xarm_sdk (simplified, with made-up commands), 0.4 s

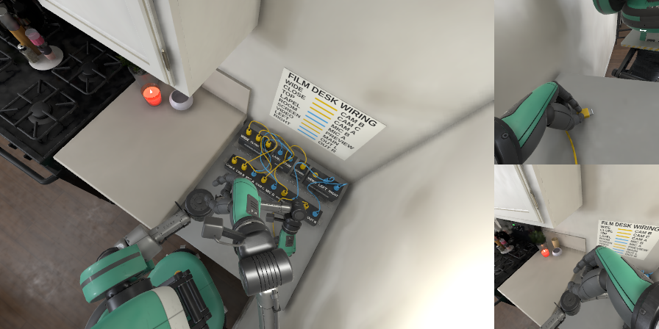R 400 204 507, -38 55 -74, 82 57 0, 10, tips 15 29 124, 15 65 126, 6 43 74, -10 40 66, -22 39 59. L 517 9 25, -37 9 -92, 40 91 -7, 0, tips 15 -37 125, 16 -55 125, 6 -43 74, -10 -40 66, -21 -39 60. Base. Camera 353 72 1028, 25 26 -93, 85 -52 8
right.set_servo_cartesian([400.5, 203.7, 506.5, -179.7, -42.1, 124.3])
right.set_gripper_position(87)
right.move_thumb(14.9, 29.1, 124.5)
right.move_index(15.1, 64.8, 125.8)
right.move_middle(5.8, 43.0, 74.3)
right.move_ring(-10.2, 40.5, 66.4)
right.move_little(-21.6, 38.7, 59.2)
left.set_servo_cartesian([517.1, 9.4, 25.5, -175.4, -22.2, 154.3])
left.set_gripper_position(0)
left.move_thumb(15.1, -37.4, 124.7)
left.move_index(16.2, -54.6, 125.4)
left.move_middle(6.4, -43.5, 74.2)
left.move_ring(-9.7, -40.1, 65.8)
left.move_little(-21.2, -39.0, 59.8)
base.move(0.0, 0.0, 0.0)

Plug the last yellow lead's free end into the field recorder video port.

right.set_servo_cartesian([401.1, 203.4, 506.4, -179.7, -42.2, 124.3])
right.move_thumb(14.8, 29.2, 124.5)
right.move_index(14.9, 64.5, 125.7)
right.move_middle(5.7, 43.1, 74.5)
right.move_ring(-10.3, 40.6, 66.5)
right.move_little(-21.0, 38.8, 58.7)
left.set_servo_cartesian([516.4, 8.2, 20.8, -175.5, -22.3, 154.3])
left.set_gripper_position(49)
left.move_thumb(15.3, -32.1, 123.6)
left.move_index(15.4, -62.9, 124.9)
left.move_middle(6.4, -43.5, 74.3)
left.move_ring(-9.7, -40.0, 66.0)
left.move_little(-21.0, -39.1, 59.9)
